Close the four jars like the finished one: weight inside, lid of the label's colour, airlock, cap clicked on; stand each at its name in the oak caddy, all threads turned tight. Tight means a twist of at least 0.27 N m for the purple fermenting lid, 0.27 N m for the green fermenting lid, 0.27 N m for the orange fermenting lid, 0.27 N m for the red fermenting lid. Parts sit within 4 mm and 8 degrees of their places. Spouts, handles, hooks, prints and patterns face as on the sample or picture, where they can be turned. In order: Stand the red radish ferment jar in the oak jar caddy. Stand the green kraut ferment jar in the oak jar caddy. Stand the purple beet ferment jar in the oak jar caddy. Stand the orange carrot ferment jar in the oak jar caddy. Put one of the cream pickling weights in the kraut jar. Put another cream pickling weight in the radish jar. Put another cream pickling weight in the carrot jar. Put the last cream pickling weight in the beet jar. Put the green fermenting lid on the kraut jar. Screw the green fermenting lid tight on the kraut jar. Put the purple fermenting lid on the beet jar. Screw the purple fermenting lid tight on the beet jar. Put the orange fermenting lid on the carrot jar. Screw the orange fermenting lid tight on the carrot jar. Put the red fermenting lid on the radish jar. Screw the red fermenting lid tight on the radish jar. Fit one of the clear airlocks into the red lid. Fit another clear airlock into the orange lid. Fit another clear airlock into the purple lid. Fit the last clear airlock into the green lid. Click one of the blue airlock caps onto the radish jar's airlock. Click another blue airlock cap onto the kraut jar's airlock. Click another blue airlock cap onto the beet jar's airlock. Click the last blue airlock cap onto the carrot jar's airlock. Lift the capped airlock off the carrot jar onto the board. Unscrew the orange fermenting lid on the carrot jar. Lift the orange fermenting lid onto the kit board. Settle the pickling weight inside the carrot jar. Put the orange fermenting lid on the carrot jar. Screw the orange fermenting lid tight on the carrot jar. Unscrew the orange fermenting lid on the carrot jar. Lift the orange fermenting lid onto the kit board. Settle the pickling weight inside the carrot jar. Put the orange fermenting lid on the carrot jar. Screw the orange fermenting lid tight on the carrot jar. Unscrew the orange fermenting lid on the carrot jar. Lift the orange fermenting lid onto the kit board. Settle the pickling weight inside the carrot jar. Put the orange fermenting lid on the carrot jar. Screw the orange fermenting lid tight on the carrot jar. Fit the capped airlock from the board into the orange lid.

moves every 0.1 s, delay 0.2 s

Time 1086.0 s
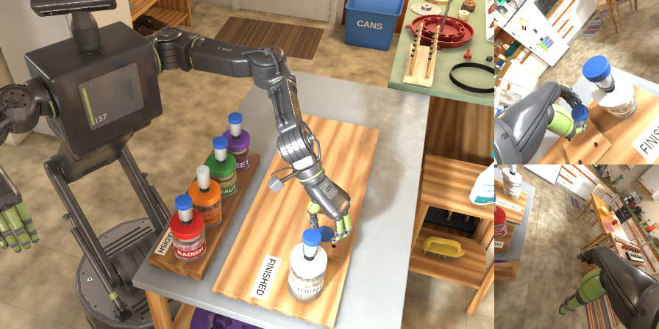C543 R391679400500600500565500424096t515488623i521606624m504606625r487607622l472604602e313674422 L547714425501600500420501561032t515476624i524429625m506429625r490459558l479461553e517664516

L453477523501508501500m500507498r499499499l500499499e506484523
L451482524501508500500e504484519
L450484525501508500500e503487517
L449484525500508501500r500498499l500499500e502489515
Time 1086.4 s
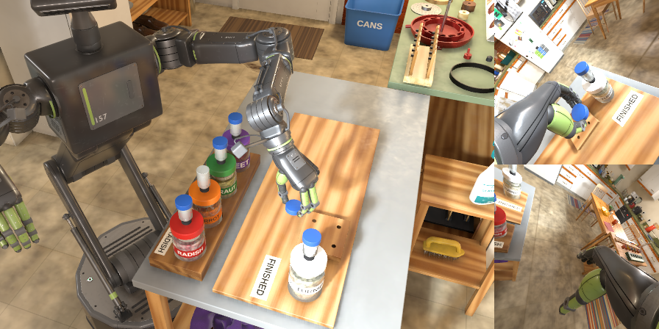C543 R391678400500600500565500424096t515488623i521606624m504606625r487607622l472604602e313673422 L525702435501600500428501570032t515476624i524429625m506429625r490458556l478459551e521654529

L450484525500508501500e500489511
L449483525501508501500e499488508
L450483524501508501500e497487504
L450484524501508501500e496486501
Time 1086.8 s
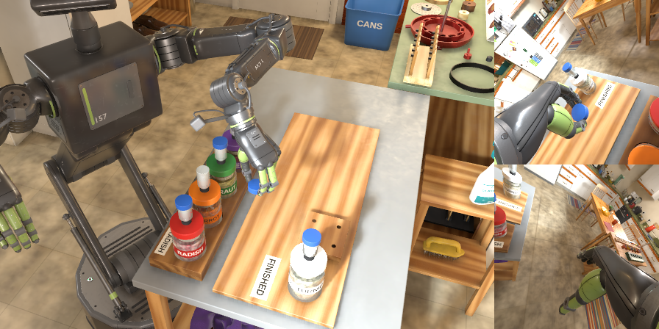C543 R391679400500600500565500424096t515488623i521606624m504606625r487607622l472604602e313674422 L503695445501600499437501578032t515476624i524429625m506429625r490457556l478458551e521649534

L452485523501508501500e495486499
L460488519500507501500
L469492515500505500500
L480498510500503500500
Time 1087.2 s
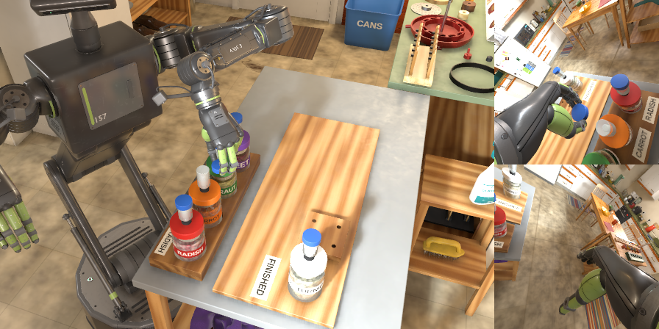C543 R391679400500600500565500424096t515488623i521606624m504606625r487607622l472604602e313673422 L485689453501600500445501584032t515476624i524429625m506429625r490457556l478458551e520644534

L489503507501502501500
L495505504
L498505502
L500504501
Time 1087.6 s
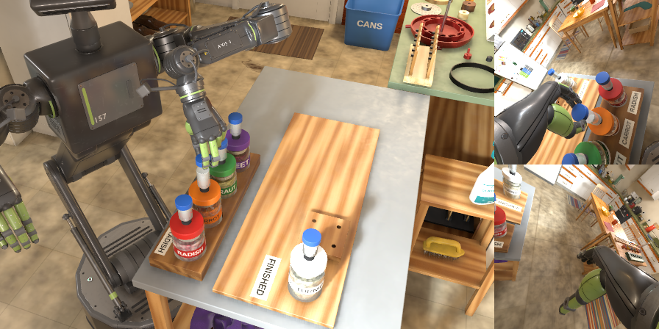C543 R391679400500600500565500424096t515488623i521606624m504606625r487607622l472604602e313674422 L477689457500600500449500586032t515476624i524429625m506429625r490457556l478458551e519643533

L500503501
L500502501
hold
hold
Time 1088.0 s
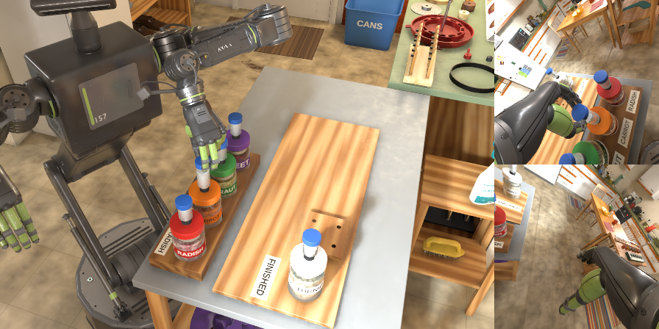C543 R391679400500600500565500424096t515488623i521606624m504606625r487607622l472604602e313674422 L477691457500600500449500586032t515476624i524429625m506429625r490457556l478458551e519643533

hold
hold
hold
L501499503
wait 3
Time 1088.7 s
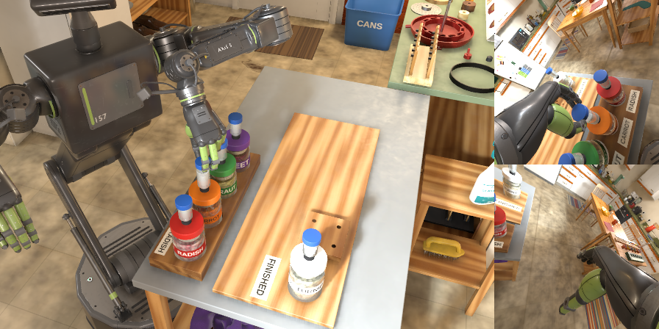C543 R391679400500600500565500424096t515488623i521606624m504606625r487607622l472604602e313674422 L477691457500600500449500586032t515476624i524429625m506429625r490457556l478458551e519643533

L499506503
L498512504
L499513503
L500510502
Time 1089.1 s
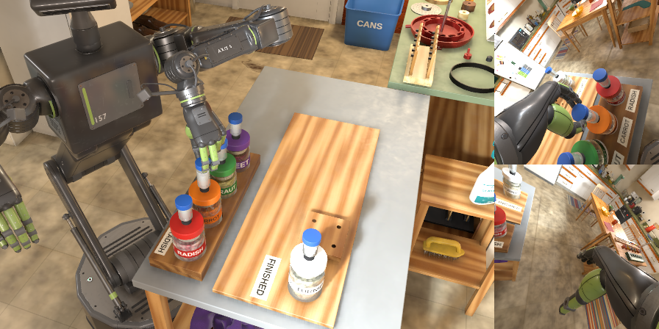C543 R391679400500600500565500424096t515488623i521606624m504606625r487607622l472604602e313674422 L477693458500600500449500586032t515476624i524429625m506429625r490457556l478458551e519644533

L500505501
hold
hold
L500499502
